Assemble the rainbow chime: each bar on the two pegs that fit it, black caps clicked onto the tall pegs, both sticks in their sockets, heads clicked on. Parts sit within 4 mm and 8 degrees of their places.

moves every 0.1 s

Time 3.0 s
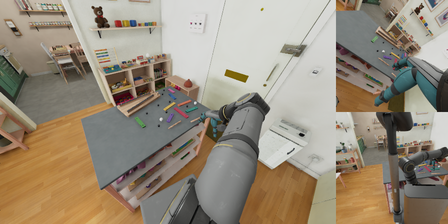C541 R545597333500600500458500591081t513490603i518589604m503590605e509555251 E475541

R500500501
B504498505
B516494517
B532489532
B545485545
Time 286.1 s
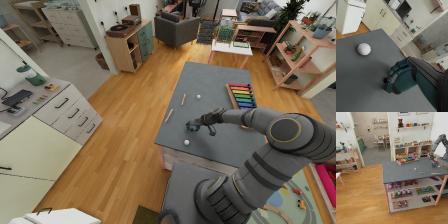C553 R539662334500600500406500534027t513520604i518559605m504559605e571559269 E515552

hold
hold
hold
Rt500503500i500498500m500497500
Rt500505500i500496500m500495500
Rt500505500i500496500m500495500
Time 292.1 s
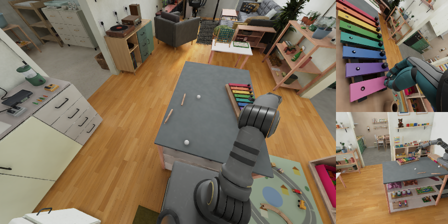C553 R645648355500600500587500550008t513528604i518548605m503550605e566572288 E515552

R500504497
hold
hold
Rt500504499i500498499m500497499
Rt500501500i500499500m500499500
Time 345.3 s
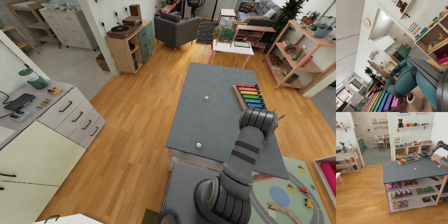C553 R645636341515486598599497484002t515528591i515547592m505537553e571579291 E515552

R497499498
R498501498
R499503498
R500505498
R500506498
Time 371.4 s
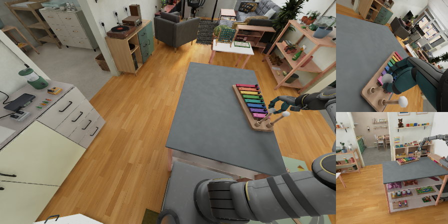C553 R638615337499600500506500600021t512521604i521554605m505553605e586562248 E515552

R518509504500509500500
R507510500
R502506498500502500500
hold
R498501497501500499500
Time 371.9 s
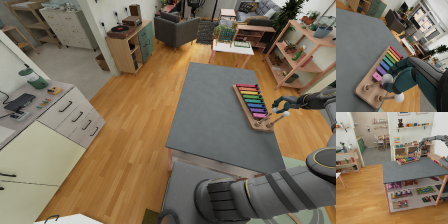C553 R644617339499600500515500599021t512521604i521554605m505553605e588565251 E515552

R498500497
hold
hold
R499503498
R499505498
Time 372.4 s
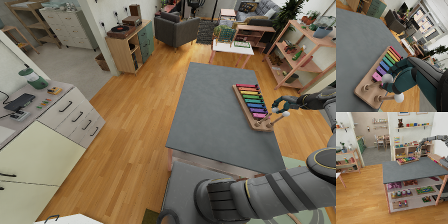C553 R644618339500600500515500599021t512521604i521554605m505553605e588564251 E515552

R499507498
R499507498
R499507497
R499507497
R499506497t503517496i498490497m500494498
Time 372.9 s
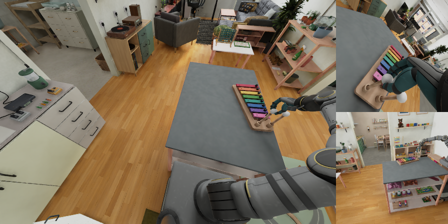C553 R644621339500600500515500599021t512521604i521554605m505554605e589565251 E515552

R499506497
hold
hold
hold
R499503498500507500500t503520494i498488496m499493497
R499505498500514500500t504525491i497486495m499490496
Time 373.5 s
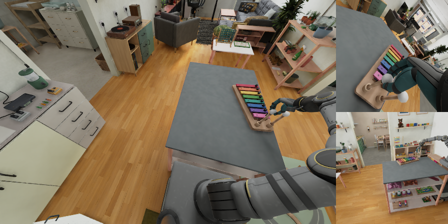C553 R644622339500600500516500599020t513521604i521554605m506554605e589565251 E515552

R498506498500520500500t504526491i497485495
R498507497500523500500t504527490i497484494m499488495
R499507497500524500500t504527490i498483494
R499507497500524500500t503527490
R499507497500523500500t503526490i498484494
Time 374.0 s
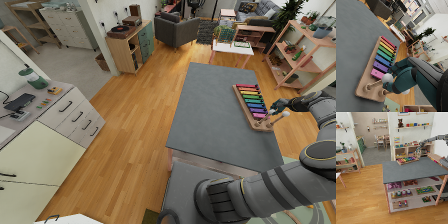C553 R644623340500600500547500588019t513522604i521554605m504553605e581559254 E515552

R499508496500523501500
R499508496500524501500t504524492i497485495m501490496
R499508497500524501500
R500504498501522500500
R499504497500519500500t504523492i497486495
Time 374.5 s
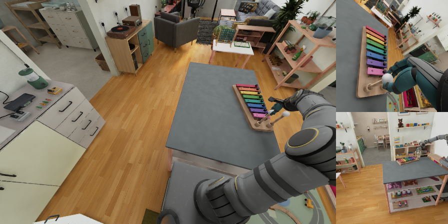C553 R644624340500600500574500568020t512522604i521554605m506553605e574556259 E515552

R500501497500513500500t504522493m499491497
R499500497t504521494i497487496m499492497
R500499497
hold
hold
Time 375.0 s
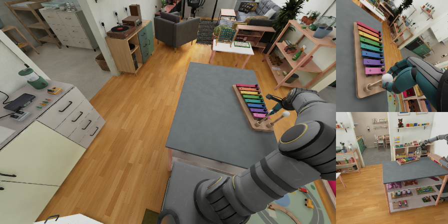C553 R644624339500600500581500559020t513521605i520555606m505553605e571556261 E515552

Rt502519494m500493497
Ri499487496
Rt501514496i499490497m500495498
Rt500505499i499497499m500498499
Rt500499500i499501500m500501500
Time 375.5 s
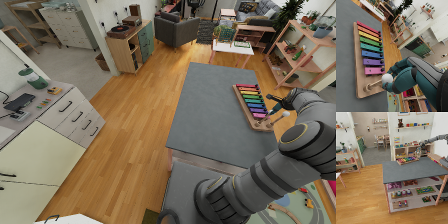C553 R644623339500600500581500559022t513520605i520555606m505554605e571556261 E515552

Rt500499500i499502500m500501500
Rt500499500i500502500m500502500
Rt500498500i500502500m500502500
Rt500495500i500505500m500507500
Rt500493500i500508500m500510500
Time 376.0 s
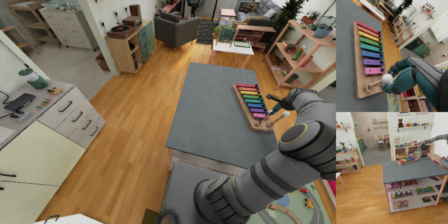C553 R644623339500600500581500559031t513516605i520560606m505559606e571556261 E515552

Rt500495500
Rt500498500
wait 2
R499499497
R499490497
R499477496
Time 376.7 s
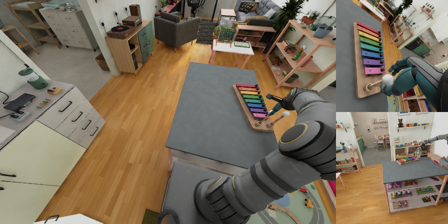C553 R644623339500600500581500559040t513513605i520566606m505566606e571556261 E515552

R497460492
R492450484
R484452470
R478461457
R477474454
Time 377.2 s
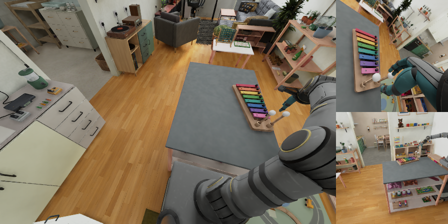C553 R640605332500600501581500559040t513513605i520566606m505566606e562550254 E515552

R479483460
R487492474
hold
hold
hold
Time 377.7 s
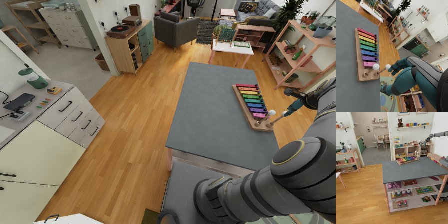C553 R634600322500600501581500559040t513513605i520566606m505566606e553547248 E515552

hold
hold
R499501497
hold
hold
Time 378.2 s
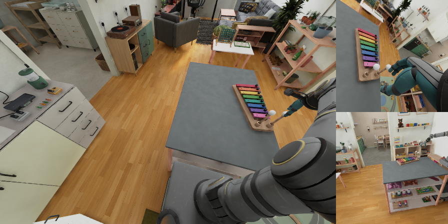C553 R634600322500600500581500559040t513513605i520566606m505566606e553547248 E515552

hold
hold
hold
hold
hold
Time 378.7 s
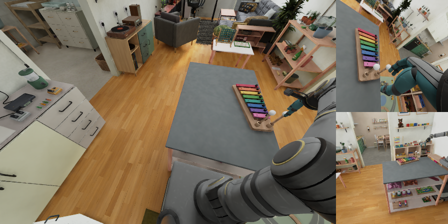C553 R634600322500600500581500559040t513513605i520566606m505566606e553547248 E515552

done
